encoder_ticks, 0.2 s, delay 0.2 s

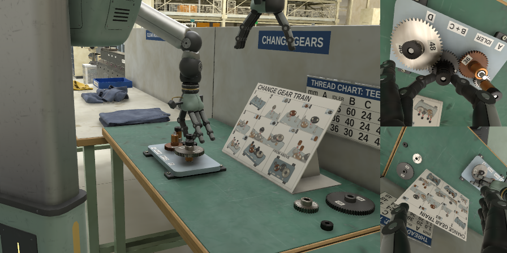R joints -5 122 11 130 -72 28 49, 375 -398 422, 0 0 -100, 0 100 0, 126, tips 0 -75 145, 23 74 147, 0 74 147, -23 74 147. L joints 83 -16 -119 71 -62 2 64, 444 -137 106, 1 0 -100, 42 91 0, 24, tips 0 21 145, 23 -89 140, 0 -21 146, -23 -91 139. Torso joints 937. Base. Camera -683 -658 450, 88 41 -25, 42 -91 2
1994,3441,2174,3522,1233,2362,2602,126,0,-75,145,23,74,147,0,74,147,-23,74,147,2995,1867,694,2853,1342,2066,2779,24,0,21,145,23,-89,140,0,-21,146,-23,-91,139,937,0,0,2048

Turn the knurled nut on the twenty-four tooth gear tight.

1988,3440,2173,3522,1236,2356,2603,126,0,-75,145,23,74,147,0,74,147,-23,74,147,2918,1893,802,2815,1254,1973,3209,28,0,23,144,23,-89,140,0,-24,146,-23,-91,139,940,0,0,2048
